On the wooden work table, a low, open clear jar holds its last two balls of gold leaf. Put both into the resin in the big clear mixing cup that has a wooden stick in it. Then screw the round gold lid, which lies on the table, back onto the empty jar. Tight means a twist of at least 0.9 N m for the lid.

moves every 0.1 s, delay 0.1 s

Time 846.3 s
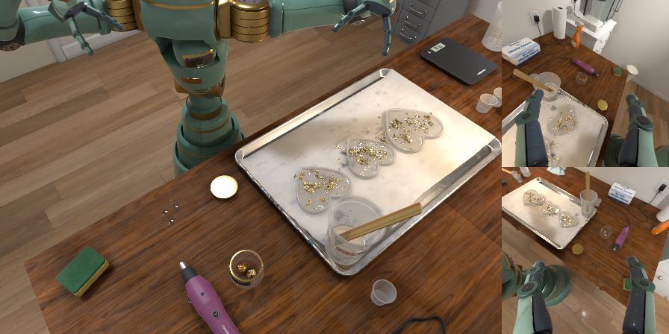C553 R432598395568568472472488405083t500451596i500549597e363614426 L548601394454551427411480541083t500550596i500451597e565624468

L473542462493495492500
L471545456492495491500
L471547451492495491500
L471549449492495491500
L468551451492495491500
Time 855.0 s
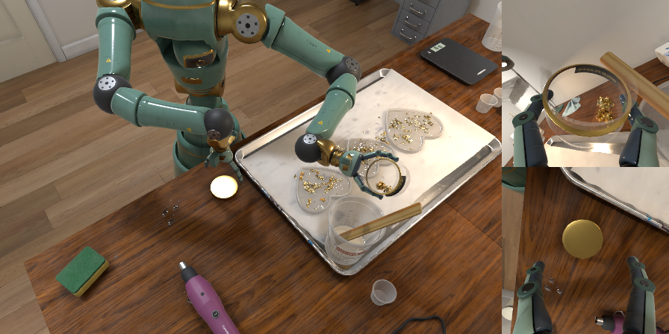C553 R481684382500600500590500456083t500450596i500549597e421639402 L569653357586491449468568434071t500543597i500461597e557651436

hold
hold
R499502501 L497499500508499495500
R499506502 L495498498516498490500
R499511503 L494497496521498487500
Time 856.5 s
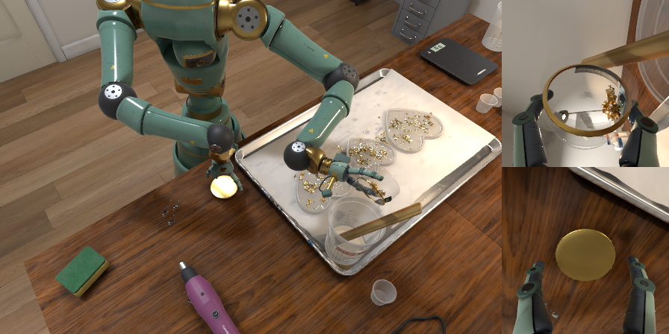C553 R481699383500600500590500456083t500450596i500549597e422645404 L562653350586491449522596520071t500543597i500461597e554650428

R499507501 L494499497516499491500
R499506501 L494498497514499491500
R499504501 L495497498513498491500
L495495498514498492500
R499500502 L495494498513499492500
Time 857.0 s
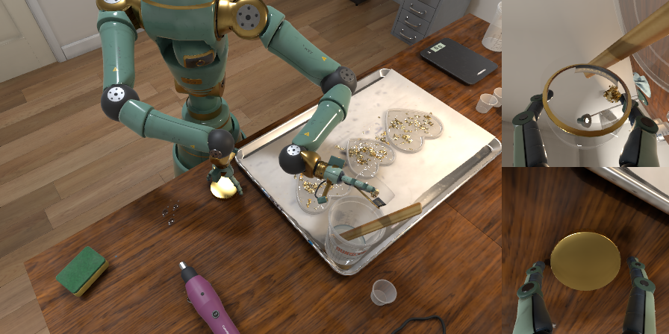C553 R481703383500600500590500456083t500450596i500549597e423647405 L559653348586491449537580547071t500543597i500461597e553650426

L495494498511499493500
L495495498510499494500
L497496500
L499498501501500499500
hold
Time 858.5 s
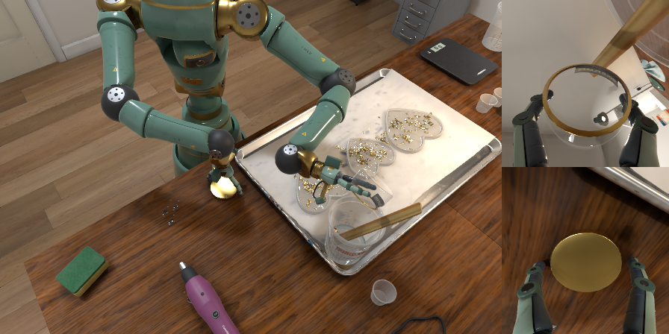C553 R481703383500600500590500456083t500451597i500548597e422647405 L557651347586493449541569560071t500543597i500461597e551650423

R500500500t500510499i500490499 L496496502474501527500
Rt500508501i500488501 L496496502472501530500e499503500
Rt500522501i500461495 L495496502471501530500e500503502
Rt500539495i500443478 L495496502471501530500e500505504
Rt500545489i500440470 L495496502471502531500
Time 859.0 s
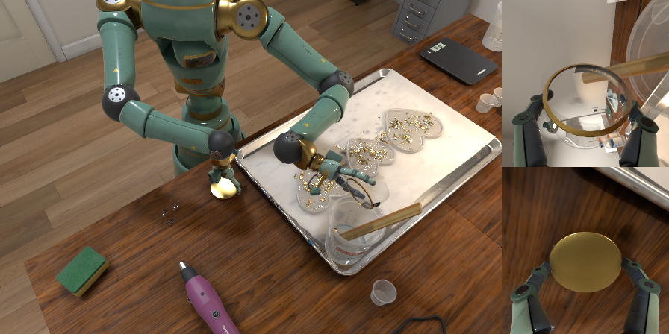C553 R481703383500600500590500456068t500460597i500539597e423647405 L555650347584511447499598518071t500543597i500461597e551652424

R499499501t500547487i500442467 L496496502471501531500
Rt500548484 L496496502471501530500
Ri500442466 L496497503471501529500
L496497503473501528500e499510509
L496497502479501522500e499508507
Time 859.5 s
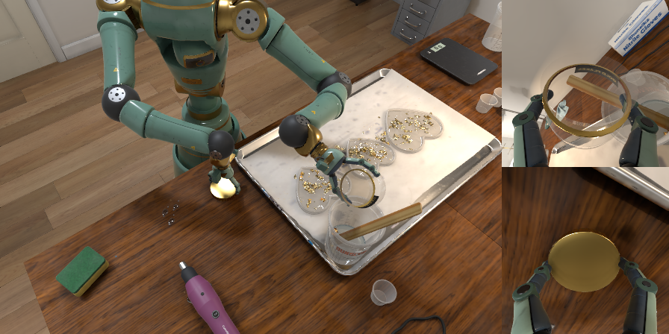C553 R481703383500600500590500456066t500460597i500537597e423647405 L553649347572523434445577467071t500543597i500461597e551657429

L497497501485501515500
L498498501492500508500
L499499502498500502500
hold
hold
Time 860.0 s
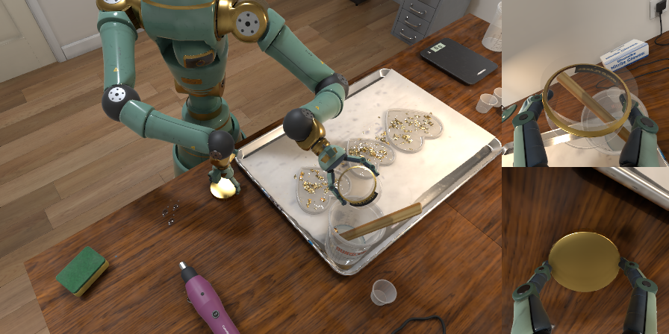C553 R481703383500600500590500456066t500460597i500537597e423647405 L552648347565524428428551453071t500543597i500461597e551660431

hold
R499490501500499500500 L491500502499502502500
R498480501500498500500 L482501503497506506500
R494469500500495499500 L470502504496510510500
R489458499500489500500 L458504505495513513500e492512501
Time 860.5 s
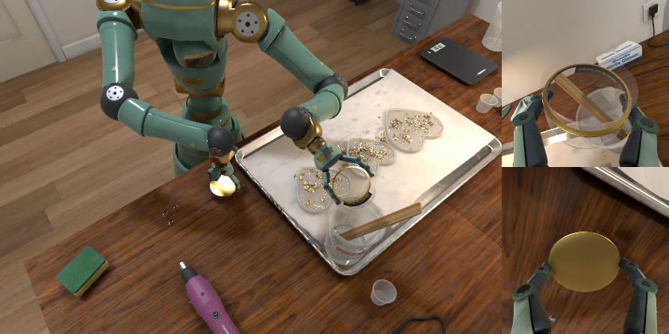C553 R481699383500600500590500457066t500460597i500537597e422645404 L548649348561525425424547455071t500543597i500461597e550661432

R480450497500478500500 L447508506493517516500e489516502
R472446495500468500500 L440512507493520517500e486520504
R469450494500462500500 L437516508495523516500e485520506
R469458493500459500500 L437521509497524513500e486519509
R471470493500457500500 L439526510499524510500e488517510
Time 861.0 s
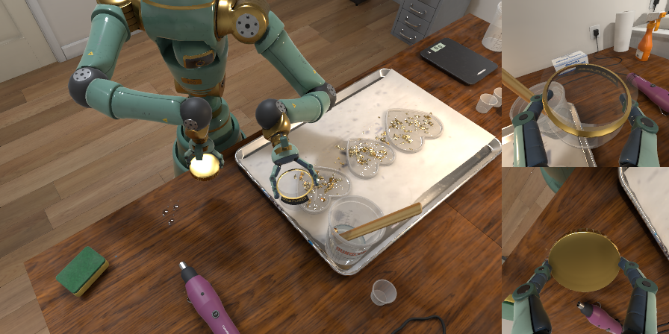C553 R469673380500600500600500503066t500460597i500537597e410631401 L518655350523529407403518481071t500542597i500461597e544670434

R473481494500456501500 L441530511500525507500e489514509
R475489494500456501500 L442532511501525505500e490511507
R475494493500455500500 L443532511501525504500e489509502
R475496493500455500500 L445529512501524504500e489508498
R475496493500455500500 L447524513501522503500e489506494
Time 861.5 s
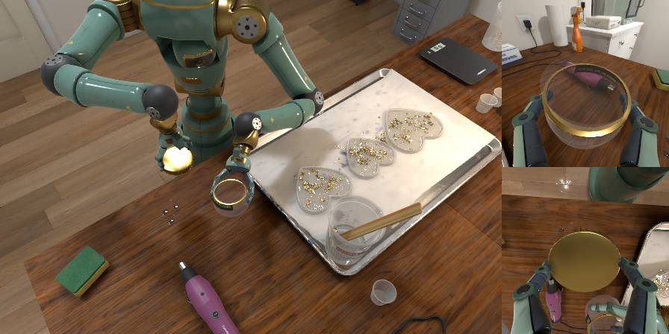C553 R455663376500600500565500576066t500460597i500537597e398626403 L485671355475530408404505527071t500542597i500461597e537678438

R476496493500455500500 L451517513501520502500
R476496494499455500500 L456511514501518502500
R477496494499457500500 L460506515500515501500
R479496494500460501500 L463503515500513500500
R484497496500469501500 L466501515500512500500
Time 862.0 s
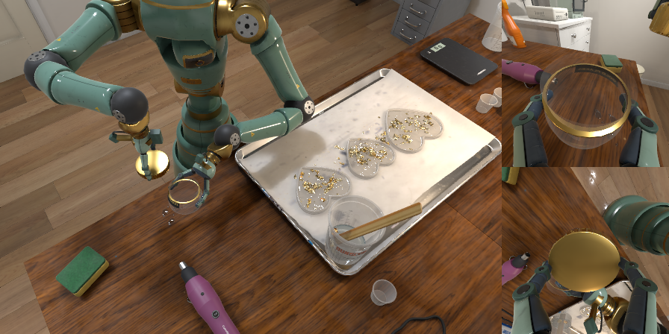C553 R442662371500600500487500599066t500460597i500537597e389625406 L459680362443529423420501560071t500542597i500461597e531680434

R489498498500479500500 L469499514500512500500e491498486
R494499500500489500500 L475499512500509500500e493497487
L483499508500506500500e494499491
R500499501 L491499505
L497499502500501500500
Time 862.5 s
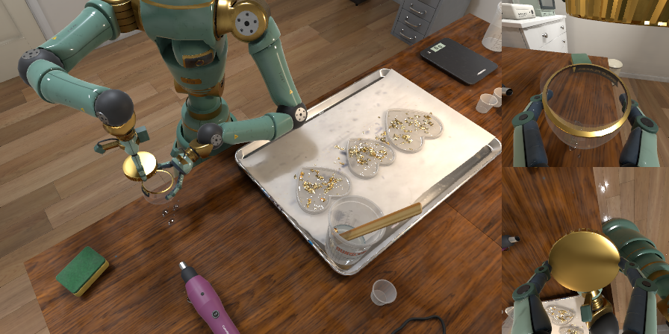C553 R436661370500600500454500589066t500460597i500537597e386625407 L443681369430529435432500574071t500542597i500461597e526681429

L500499501
Lt500453488
hold
hold
hold
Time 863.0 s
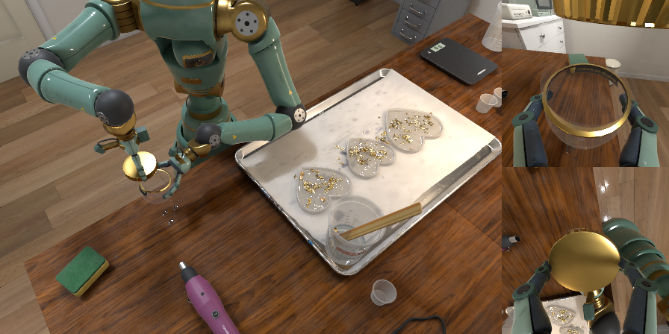C553 R437661370500600500455500589066t500460597i500537597e386625407 L443681369429529436433500574071t500542597i500461597e526681429

hold
L501500501
R501500501
hold
hold
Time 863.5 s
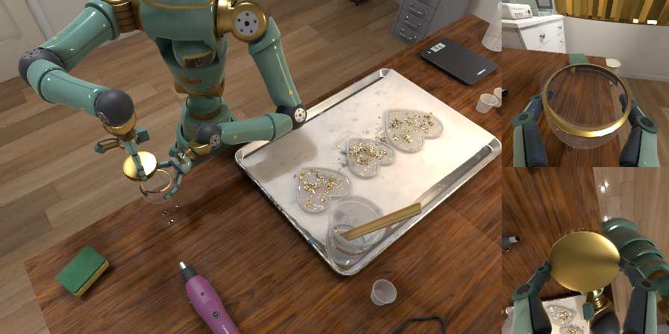C553 R437661369500600500455500589066t500460597i500537597e387625407 L443681369429529436433500574071t500542597i500461597e526681429

hold
R506503502 L500499502502500498500
R512507501 L501499502504500496500
R513510501e510502496 L501499502504500496500
R512512501 L501498502503500496500
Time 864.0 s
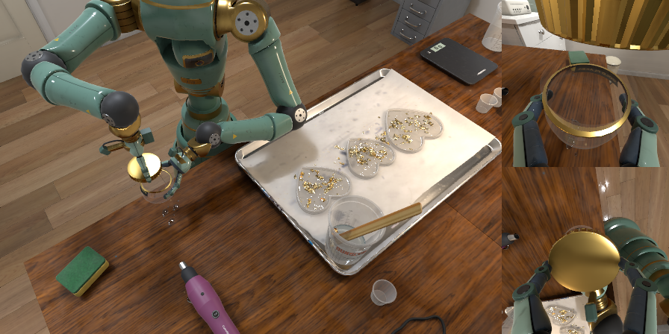C553 R440663369500600500455500589066t500460597i500537597e389626406 L443681369430533437433500574071t500542597i500461597e526680428

R508512501
R503510501 L500499501
R501505501
hold
hold
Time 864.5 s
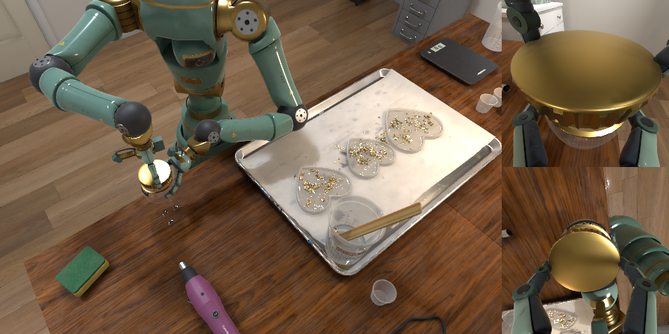C553 R443668369500600500455500589066t500460597i500537597e391628405 L443681369431537438433500574071t500542597i500461597e527679426

R500499502
R500500502
R500501501500500499500
R500503501
R499504501499500499500
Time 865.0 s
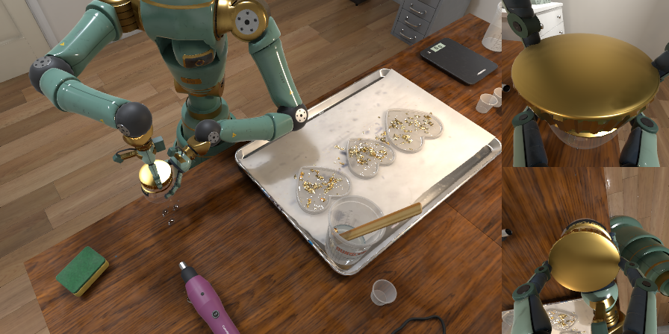C553 R443669369500600500455500589066t500460597i500537597e391628405 L443681369431537438433500574071t500542597i500461597e527679426

R499504501
R500504502
R500505502
R499499501 L500499501
Rt500546485i500441466
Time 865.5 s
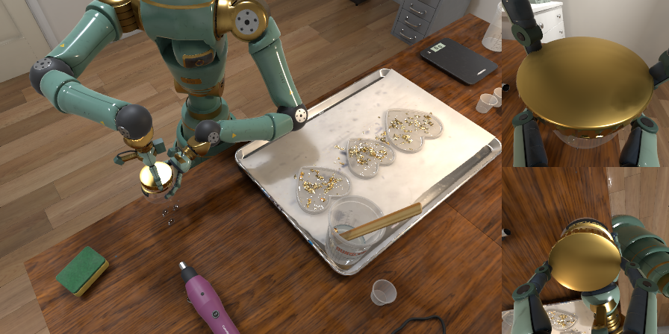C553 R444671370501600499455501589066t500461597i500538597e391630405 L443682369432538438433501574071t500542597i500461597e527679426

hold
Lt500454488i500562468
R500499501
hold
hold
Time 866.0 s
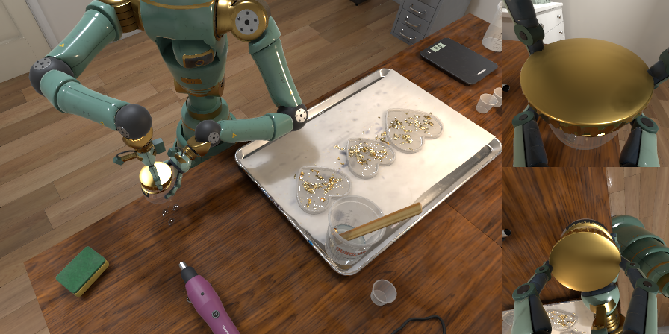C553 R443670369501600499455501589066t500461597i500538597e391629405 L443681369431537438433500574071t500542597i500461597e527679426

R498499501500500501500
R497499501501500501500
R497500501
R499502501
R500504501
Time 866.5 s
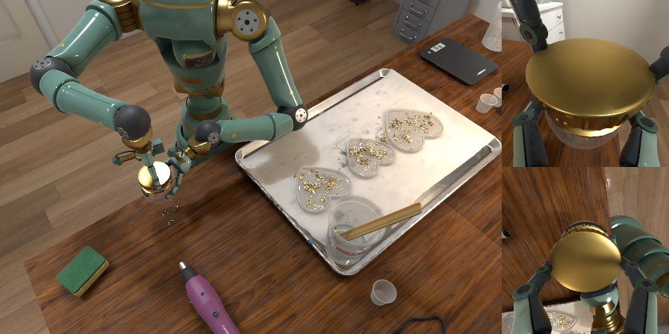C553 R443670369500600500455500589066t500461597i500538597e391629405 L443681369431537438433500574071t500542597i500461597e527679426

R500504501
R500504501
R499503501
R499503501
R500503502
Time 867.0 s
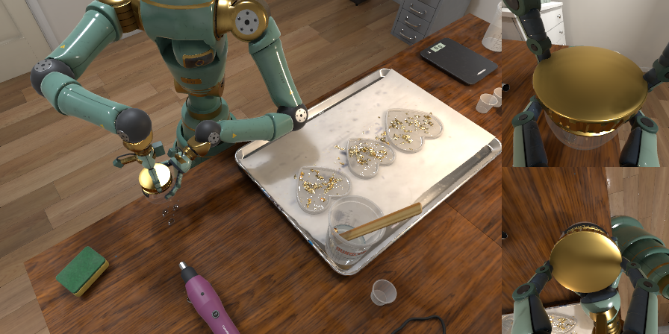C553 R442672369500600500455500589066t500462597i500539597e391630405 L443682369431538438433500574071t500542597i500461597e527679426

R500503502t500544485i500440465
R500503501
R500499501500500500500 L500499501500500500500
hold
hold
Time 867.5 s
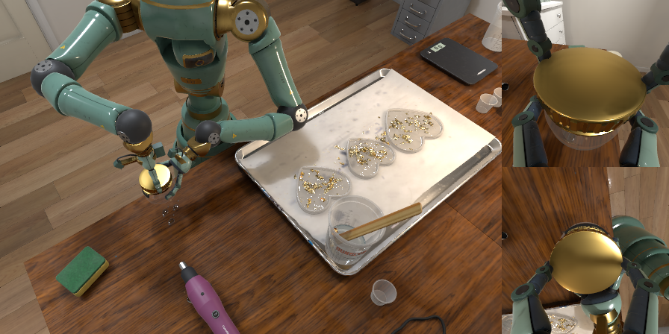C553 R443673369501600499455501589066t500462597i500539597e390631406 L443682369431538438433499574071t500542597i500461597e527679427

hold
hold
hold
R499499502501510501500
R499499502501521501500
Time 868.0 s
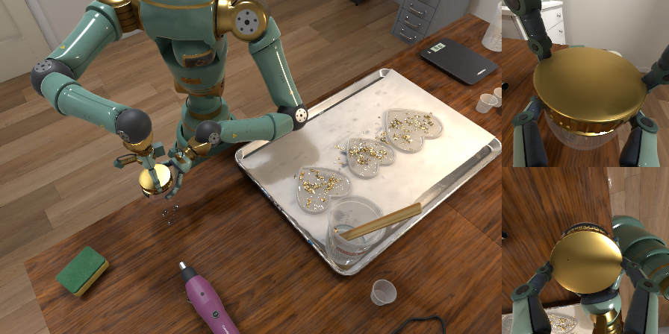C553 R443673369501600499455501589066t500462597i500539597e390631406 L444682369431538438433499574071t500542597i500461597e527679427

R500500501500530500500
R500500501500538500500
R500499501500544500500
R500499501500549500500
R500500501500551500500e501500500
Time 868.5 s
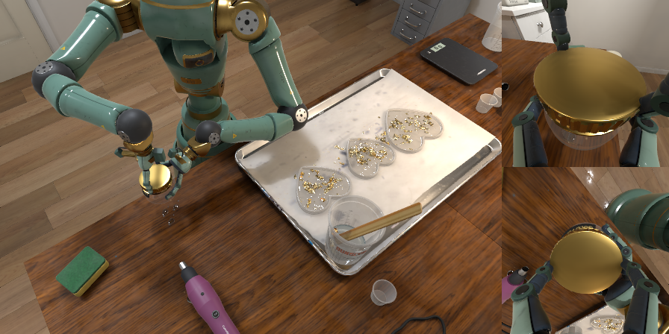C553 R443673369500600500514500599066t500462597i500539597e391632406 L444682369431538438433499574071t500542597i500460597e527679426

R500500501500551500500
R499499501500550500500
R499499501500550500500 Li500563467
R500499501499551500500t500542486i500438464
R500499500499551500500
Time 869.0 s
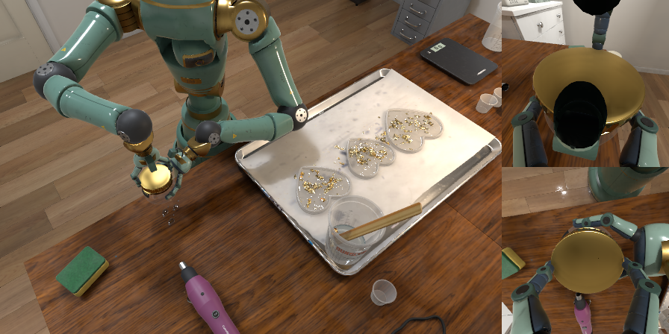C553 R442673370500600500593500537066t500463596i500540596e391634406 L443682369431538438433499574071t500541597i500460597e527679426

R499499500500551500500e500499500
R499499500500551500500
R499499500499551500500
R499499501499551500500
R499499501500551500500
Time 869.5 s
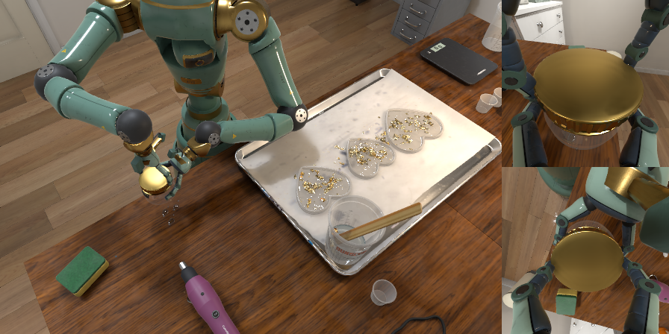C553 R443673369500600500589500453066t500463596i500540596e391634406 L443682369431538438433499574071t500541597i500460597e527679426

R499499500501551501500
R500499500500551501500
R500499501500551500500e502501499
R499498501500551500500
R499498501500550500500
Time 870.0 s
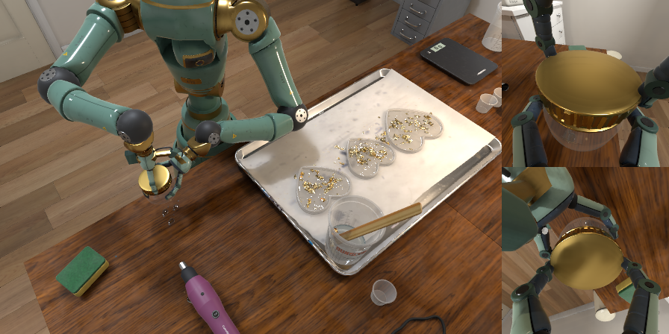C553 R443673369500600500512500401066t500463596i500540596e391636406 L443682369431538438433499574070t500541597i500460597e527679426

R499499501499545500500
R498498500499539500500
R498498500499534501500
R499499501499529501500
R499499501499524500500e500499500
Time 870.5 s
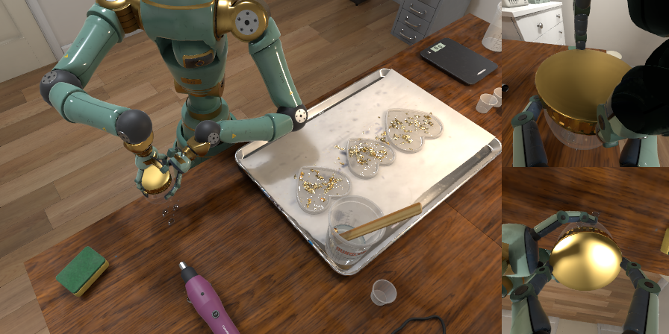C553 R443673369500600500438500422066t500462596i500539596e392638406 L443681369431538438433500574071t500542597i500460597e527679426

R498498501500521500500
R498498501500519500500
R499499500499517500500 Lt500453489i500561468
R499498500499512501500
Li500559469
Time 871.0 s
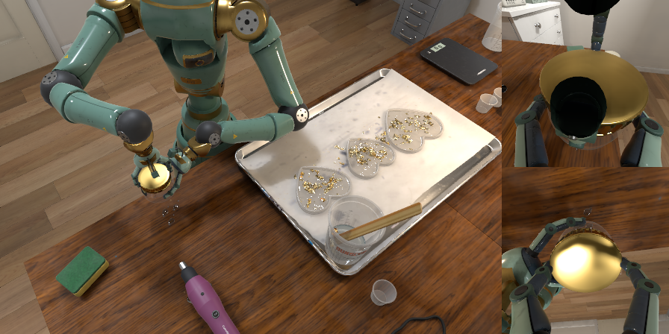C553 R443673370501600500414501449066t500462596i500538596e392639406 L443681369430537439434500576071t500545595i500464598e527678426

hold
Li500557470
Ri500440465
hold
hold
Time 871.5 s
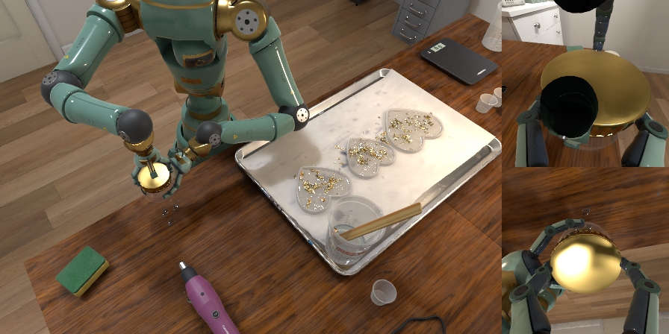C553 R443673370500600500413500451066t500461596i500538596e392639406 L443681369430537440435499576071t500546594i500465598e528678426

hold
hold
Lt500449491i500557471
hold
hold
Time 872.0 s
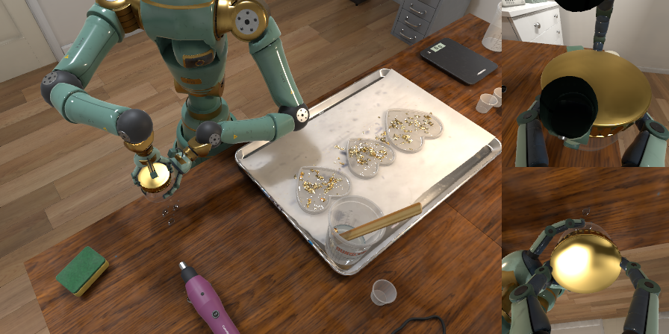C553 R443673370500600500413500451066t500461596i500538596e392639406 L443681369430537440435499576071t500546593i500465598e527678426

hold
R499499500500505500500
R499499500500508500500
R498498500499510500500
R498498500499510501500
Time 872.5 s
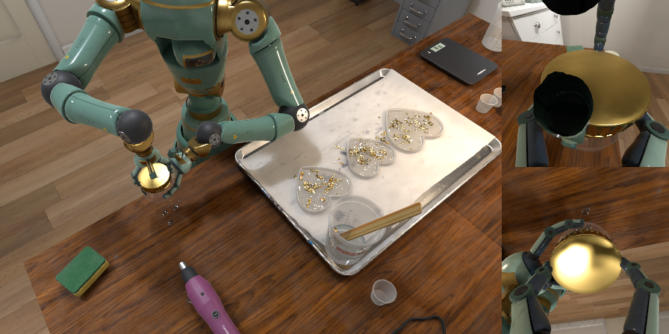C553 R443673370500600501411501454066t500461596i500539596e392639406 L443682369430538440435499576071t500547593i500465598e528678426

Ri500441467 Lt500447490i500554472
Rt500542488i500442470
R499498501500502500500t500540489i500443472
Rt500539490i500444474 Lt500445490i500552473
Rt500538491i500445476
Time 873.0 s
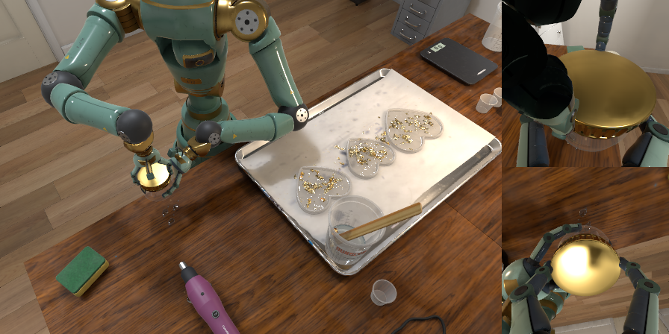C553 R443673369500600500408500461065t500462596i500537596e392639406 L443681370430537439434500575071t500549592i500468599e527678426

Rt500537492i500445477
hold
hold
R499499501500500500500t500520500i500468496 Lt500444489
R498499501500498500500t500501500i500499500
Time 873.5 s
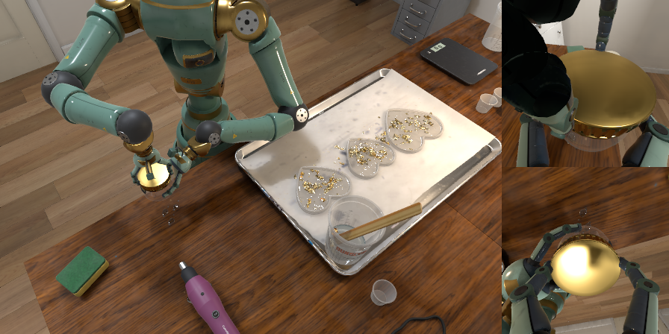C553 R443673369500600500408500461065t500462596i500537596e392639406 L443681370430537439434500575071t500549592i500468599e527678426

R498498501500498500500t500498500i500502500
R499498501500498501500t500497500i500505500
Rt500493500i500510500
R499498502i500508500
R498491501499502499500t500497500i500503500 Lt500443489i500552473
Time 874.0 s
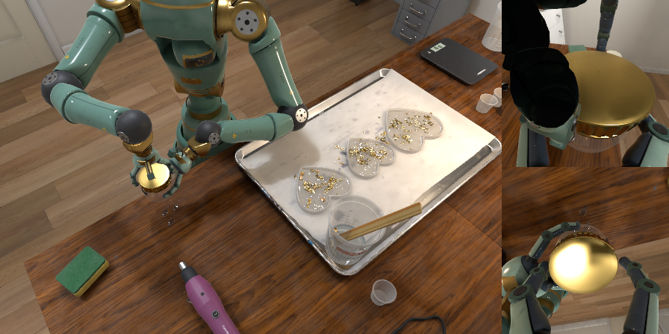C553 R442673369499600500409500458081t500454596i500545597e392639406 L444682369431538438433500574070t500548592i500467599e527679426

R496484500498503499500t500501500i500499500
R487481499492496495500
R478482499484488490500i500499500
R473486500479481485500t500501500
R473492500477476480500 L499499501500501500500
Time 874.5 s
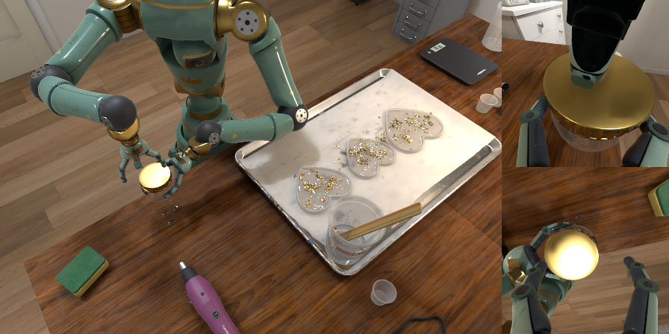C553 R437666368508599488412501452081t500454596i500546597e383637410 L444682369431538438433500574070t500548592i500467599e527679427

R478498502479473475500t500501501 L499499501500506500500t500442488i500551473
R484502504482472472500 L499499501500512499500
R487503504483471471500 L500499500500516499500
R488504504482471471500 L500499500500518499500
R490506503483473471500 L500500500500519499500
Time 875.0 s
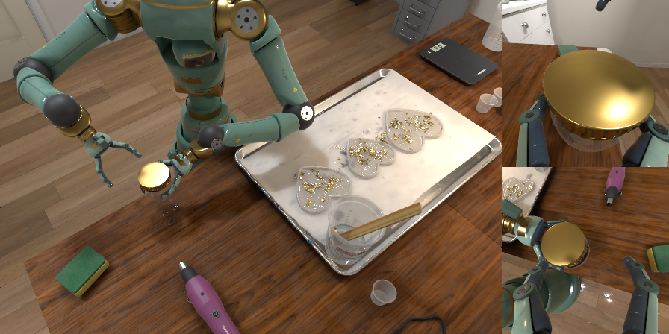C553 R427664369563573472450510414080t500455597i500545597e363647430 L443682370423539450445500584070t500548592i500467599e531673421

R494508503485474471500 L500499500501519499500
R503513502488476470500 L501499500501518499500
R511517502492479471500 L501499499501517499500e498482486
R513515502496484477500 L501499500500517499500
R511510502498489485500 L499499502500519500500
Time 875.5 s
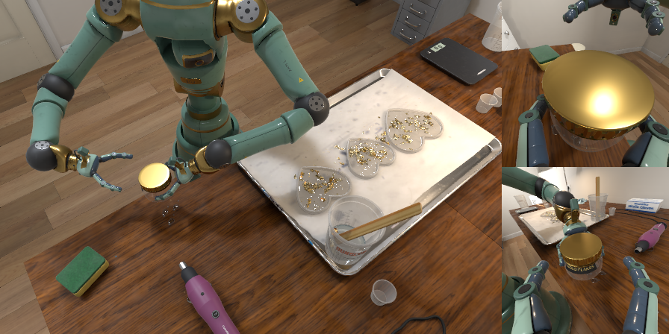C553 R426670370598521498497502400080t500455597i500545597e371663433 L443682369411541479477500597070t500548592i500466599e535656410

R507505502499495493500 L498498502500517500500
R502501502500499498500 L499498501500513500500
L499498502500508500500
hold
hold
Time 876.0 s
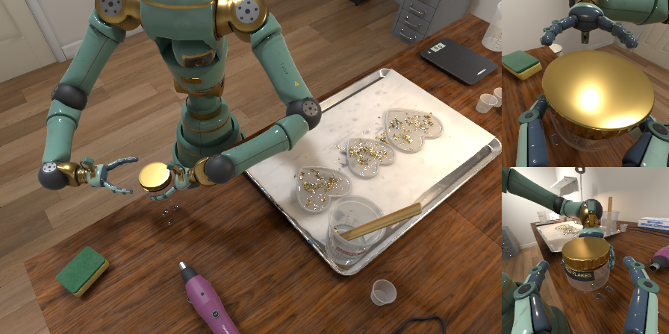C553 R429673370600507507507500400080t500455597i500545597e377667430 L442682370409541503503500600070t500548592i500466599e531659408

hold
R508500501t500496500i500504500
R516502502
R520503503
R520502503
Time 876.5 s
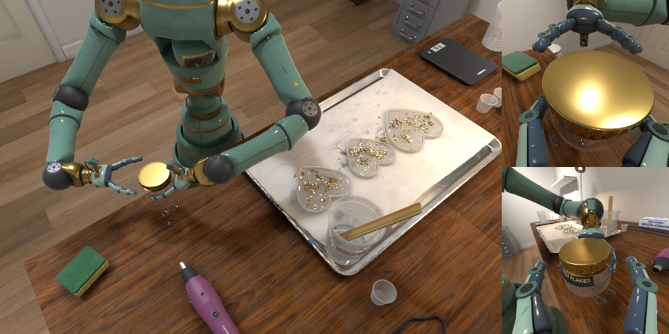C553 R434673371600507507507500400083t500451597i500549597e379668430 L442682370409541503503500600070t500548592i500466599e531659408

R520502503
R518501502e506501495
R516500502
R513500502
R507500502
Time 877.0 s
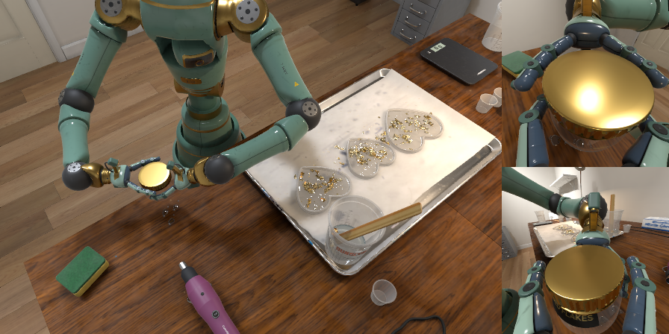C553 R444674371599507507507500400083t500451597i500549597e382670429 L442682370409541503503500600070t500548592i500466599e531659408

hold
hold
Ri500495500
hold
Ri500495500
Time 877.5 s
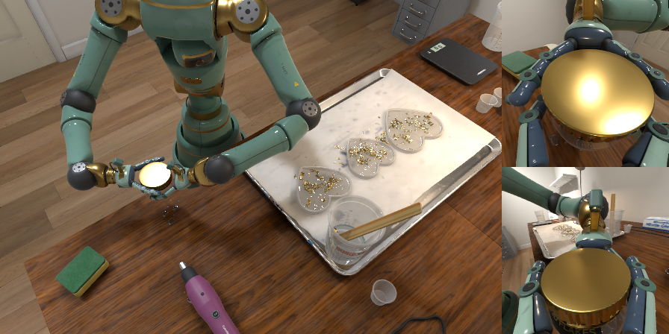C553 R445675371599507507507500400083t500450597i500548597e382670429 L442682370409541503503500600070t500547592i500466599e531659408

Ri500496500 L500499501
Ri500495500
Ri500495500
Ri500496500
Rt500502500i500498500
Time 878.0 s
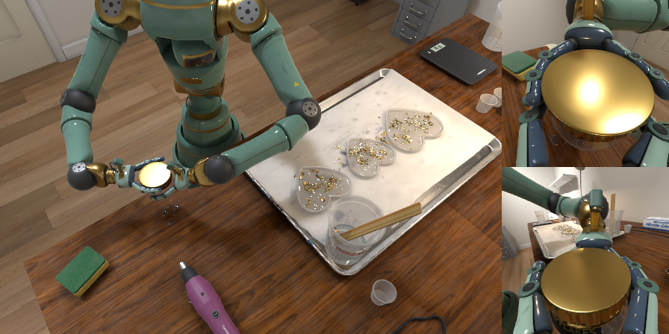C553 R445675371599507507507500400079t500450597i500540597e382670429 L442682370409541503503500600070t500548592i500466599e531659408

Rt500520504i500473499
Rt500539502i500450485
Rt500549494i500441468
Rt500544493i500441466
R500499501t500540494
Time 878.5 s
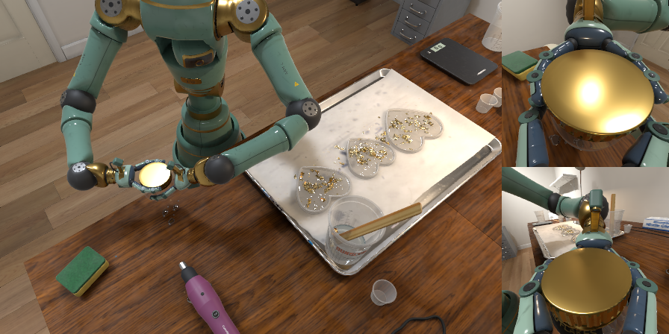C553 R445675371600507507507500400065t500462599i500537597e382670429 L442682369409541503503500600070t500547592i500466598e531659408

Rt500538494i500441469
hold
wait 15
R500499501500503500500t500537494i500439468
R500499500500508500500
R500499500500510500500
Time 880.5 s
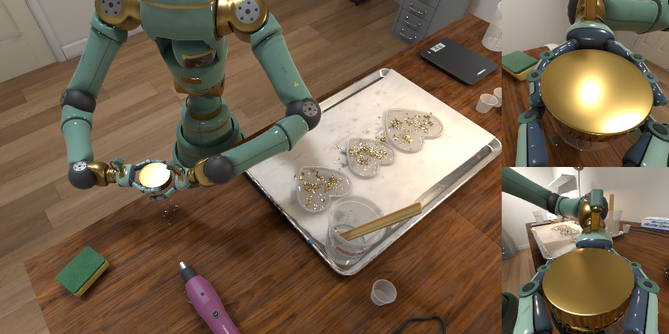C553 R445675371600507504504500400065t500463599i500538596e382670430 L442682369409541503504500600070t500547592i500465598e531659408

R499499500500511500500
R499499500500512500500
R500499500500511500500
R500499500500508500500
R500499500500506500500 L501500500500496500500
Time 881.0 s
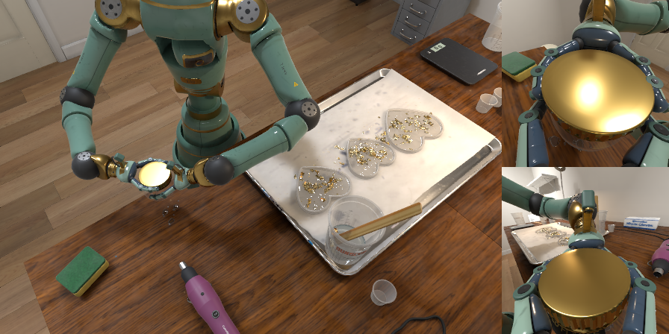C553 R445674371599507488488500401064t500460597i500535597e379672435 L442681370409541506506500600071t500548592i500466599e530659408

R500499500500506500500
R500499501500506500500 L500500500499495500500
R499499501500506500500 L500500500
hold
R500499501500505500500
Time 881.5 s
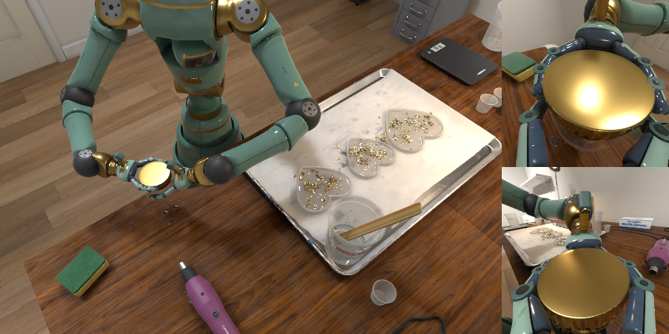C553 R445674371598507483483500401064t500459597i500534598e378673436 L442681370409541504505500600071t500548592i500467599e530659408

Rt500542496
hold
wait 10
R500500500501506500500
R500500500501509500500
R499499500500509500500
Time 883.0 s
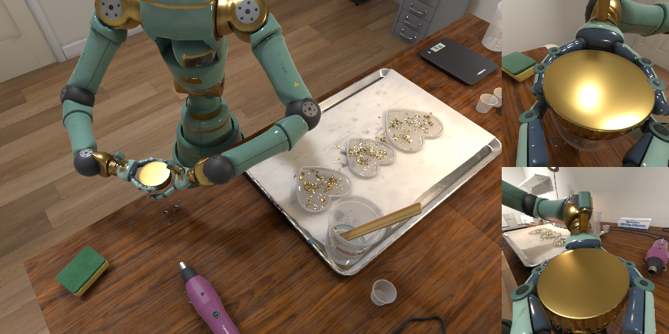C553 R445674371598507482482500402064t500459597i500534598e378673437 L442682370409541504505500600071t500548592i500467599e530659408

R499499501500508500500
R500500501500507501500t500544495
hold
hold
hold
